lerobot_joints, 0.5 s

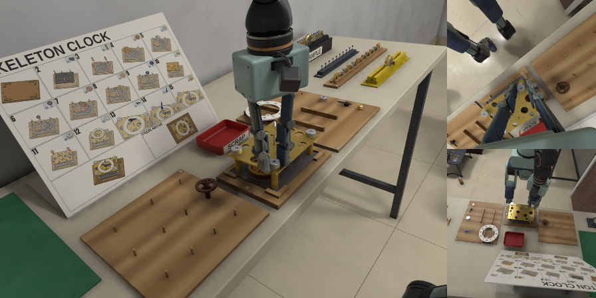R joints 16 24 29 127 -21 34 -128, 402 61 74, 0 0 -100, 40 92 0, 26. Torso joints 343. Base. Camera 130 451 396, 60 -60 -53, -75 -65 -11
{"j1.pos": 16.2, "j2.pos": 24.0, "j3.pos": 29.2, "j4.pos": 126.7, "j5.pos": -21.2, "j6.pos": 33.9, "j7.pos": -128.0, "grip.pos": 19, "t1.pos": 343.5, "forward.pos": 0.0, "left.pos": 0.0, "turn_left.pos": 0.0}

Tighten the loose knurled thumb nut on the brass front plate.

{"j1.pos": 30.2, "j2.pos": 28.4, "j3.pos": 45.9, "j4.pos": 127.0, "j5.pos": -34.7, "j6.pos": 37.4, "j7.pos": -166.2, "grip.pos": 19, "t1.pos": 343.0, "forward.pos": 0.0, "left.pos": 0.0, "turn_left.pos": 0.0}
